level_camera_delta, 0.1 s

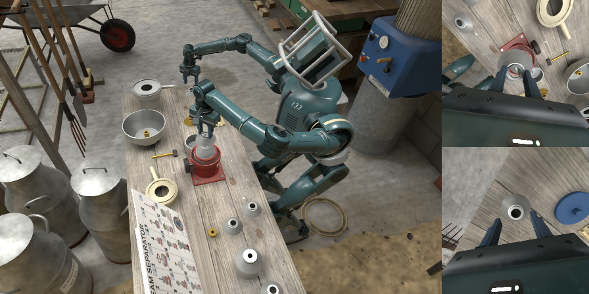R -168 1064 1487, 0 100 0, 91 0 -41, 60. L -54 843 849, -1 100 0, -86 -1 51, 35. Base. Camera 1854, 1 74 68, 100 -1 0

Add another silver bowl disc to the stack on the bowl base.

R500500500 L498502513500500500489 B500500500
